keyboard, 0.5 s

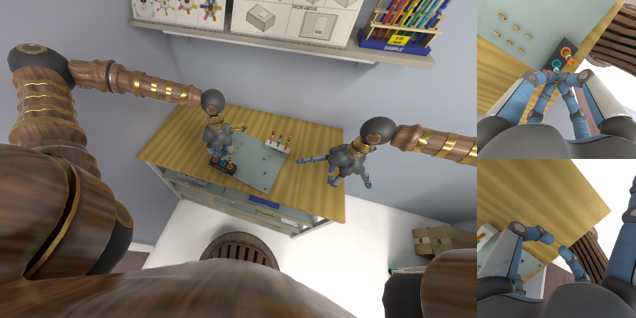R 402 628 317, 0 100 0, -40 0 -92, 18, tips 0 -19 163, 146 0 157, 0 19 163, -146 0 158. L -84 621 438, 0 100 0, 80 0 -60, 10, tips 0 15 178, 14 0 179, 0 -15 179, -14 1 179. Base. Camera 1618, 0 84 54, 100 0 0

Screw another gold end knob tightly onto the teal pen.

L> a1 f1 e52 x10 thumb 0 -3 -1 index -4 0 -2 middle 0 3 -2 ring 3 -1 -1
